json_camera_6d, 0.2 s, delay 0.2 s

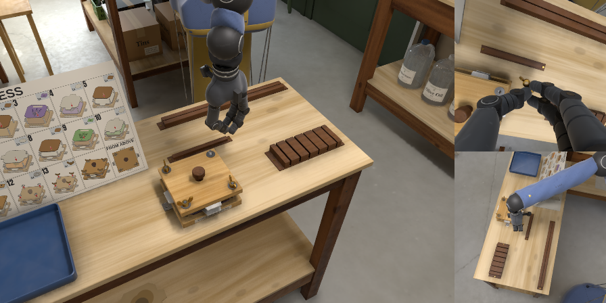R 0 -68 1000, 2 62 78, 76 -51 39, 0, tips 0 -8 175, 15 8 177, -15 4 176. Base. Camera 1626, 0 -71 -70
{"arm": {"position": [0.000, -0.068, 1.000], "rotation": [-0.648, -0.590, 0.483, 0.762, -0.514, 0.394], "gripper": 0.000, "thumb": [0.000, -0.008, 0.175], "index": [0.015, 0.008, 0.177], "middle": [-0.015, 0.004, 0.176]}, "base": [0.000, 0.000, 0.000]}

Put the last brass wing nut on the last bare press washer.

{"arm": {"position": [-0.025, -0.022, 0.961], "rotation": [-0.664, -0.565, 0.490, 0.748, -0.509, 0.426], "gripper": 0.000, "thumb": [0.000, -0.002, 0.172], "index": [0.015, 0.001, 0.175], "middle": [-0.015, 0.000, 0.175]}, "base": [0.000, 0.000, 0.000]}
